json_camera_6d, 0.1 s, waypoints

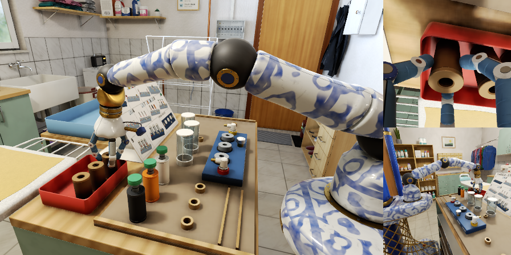R -251 97 686, -17 90 41, -56 25 -79, 39, tips 0 -28 146, 23 13 146, -24 15 146. Base. Camera 422, 2 -93 -37
{"arm": {"position": [-0.251, 0.097, 0.686], "rotation": [0.808, 0.364, -0.463, -0.564, 0.252, -0.786], "gripper": 0.039, "thumb": [0.000, -0.028, 0.146], "index": [0.023, 0.013, 0.146], "middle": [-0.024, 0.015, 0.146]}, "base": [0.000, 0.000, 0.000]}

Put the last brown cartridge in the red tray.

{"arm": {"position": [-0.251, 0.097, 0.686], "rotation": [0.804, 0.363, -0.471, -0.571, 0.250, -0.782], "gripper": 0.058, "thumb": [0.000, -0.037, 0.147], "index": [0.032, 0.018, 0.147], "middle": [-0.033, 0.019, 0.146]}, "base": [0.000, 0.000, 0.000]}
